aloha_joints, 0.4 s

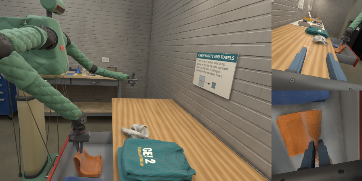R joints 31 87 -87 116 55 -44 -46, 373 -572 779, 0 0 -100, -100 0 0, 9. L joints 35 47 -47 84 145 -63 -94, 790 224 1029, 3 -100 -7, -100 -3 0, 45. Torso joints 872. Base. Camera 542 -1461 1387, 16 96 -24, 99 -14 7
[0.614, 0.812, -0.816, 1.468, 2.523, -1.097, -1.647, 0.41, 0.546, 1.511, -1.510, 2.018, 0.957, -0.770, -0.796, 0.08, 0.872, 0.000, 0.000, 0.000]

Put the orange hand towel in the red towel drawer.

[0.614, 0.812, -0.816, 1.468, 2.523, -1.097, -1.647, 0.41, 0.483, 1.476, -1.543, 1.978, 0.858, -0.701, -0.731, 0.04, 0.872, 0.000, 0.000, 0.000]
